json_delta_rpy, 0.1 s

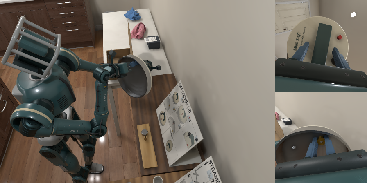R 484 119 493, 62 74 -26, 74 -46 48, 21. L 510 167 388, -14 -86 49, -32 51 80, 70. Base. Camera 610 -749 1196, -9 69 -72, 100 8 -5

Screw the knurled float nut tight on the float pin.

{"right": {"grip": 0.00}, "left": {"position": {"x": -0.5, "y": -4.3, "z": 2.4}, "grip": 0.27}}
